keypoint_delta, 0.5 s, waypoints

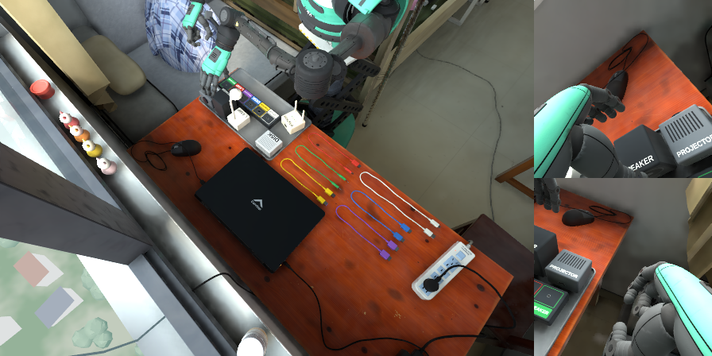R -273 742 915, 26 93 -26, -70 0 -71, 15, tips 17 26 106, 17 68 108, 6 44 74, -10 40 66, -21 39 60. L -205 732 703, -1 100 0, 70 1 72, 82, tips 15 2 124, 21 -95 125, 4 -95 125, -13 -96 122, -28 -95 107. Base. Camera 878, -3 91 41, 100 3 0

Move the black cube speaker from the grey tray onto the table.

R500528501496501496502501503t500500500i500500500m500500499r500500499l500500500 L500532501503500503497499495t500500500i500500500m500500500r500500500l500498499 B500500500
